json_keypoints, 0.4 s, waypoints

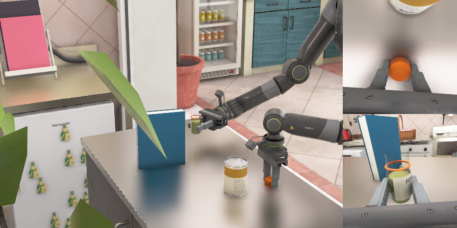R 653 98 937, 65 76 -9, 76 -65 0, 38. L 374 394 877, 1 1 -100, 50 -87 0, 38. Camera 446 2073 1728, 14 -93 -35, -99 -15 -1
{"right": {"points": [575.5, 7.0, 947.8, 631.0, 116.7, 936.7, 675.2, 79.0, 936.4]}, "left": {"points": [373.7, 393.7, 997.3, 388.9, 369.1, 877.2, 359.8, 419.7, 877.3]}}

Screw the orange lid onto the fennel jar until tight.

{"right": {"points": [575.7, 7.5, 948.1, 634.9, 114.1, 937.0, 671.8, 82.6, 936.8]}, "left": {"points": [388.0, 376.5, 1041.7, 406.0, 355.5, 922.4, 378.1, 395.7, 921.2]}}
